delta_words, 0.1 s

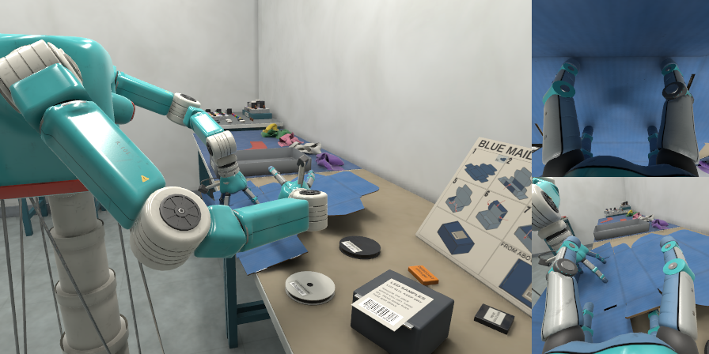R 60 296 845, -12 16 98, 62 78 -5, 126, tips 0 -73 123, 73 0 123, 0 75 122, -72 0 123. L -75 409 984, 24 97 7, -85 17 49, 126, tips 0 73 123, 73 0 122, 0 -73 123, -73 0 123. Base. Camera 1229, 0 29 96, 100 0 0

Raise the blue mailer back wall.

R left 10 up 16 away 23 tipaway 1 ccw 4t500500500i500500500m500498501r500500500 L right 1 down 10 away 2 tipright 1 close 8t500494502i495500502m500500500r503500501 B500500500
